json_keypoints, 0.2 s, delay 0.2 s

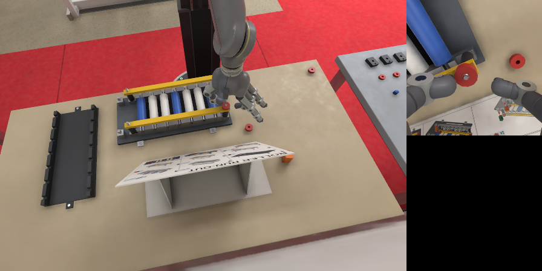R 569 34 958, 1 3 -100, 40 91 3, 39, tips 0 -33 157, 30 116 165, 0 30 159, -30 114 165. Base. Camera 988 -84 1594, -44 2 -90, 11 99 -3
{"arm": {"points": [567.7, 30.4, 1077.7, 557.3, 6.7, 956.9, 581.1, 60.7, 958.7], "thumb": [0.0, -32.6, 157.5], "index": [30.3, 115.9, 164.6], "middle": [0.0, 29.8, 159.4], "ring": [-30.3, 113.8, 165.5]}, "base": [0.0, 0.0, 0.000]}

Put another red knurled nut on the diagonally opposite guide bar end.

{"arm": {"points": [609.6, 92.4, 1070.6, 607.1, 68.2, 949.3, 613.0, 128.2, 952.2], "thumb": [0.0, -33.5, 157.5], "index": [30.3, 124.9, 156.6], "middle": [0.0, 30.4, 160.3], "ring": [-30.3, 123.8, 157.5]}, "base": [-0.1, 0.0, 0.001]}
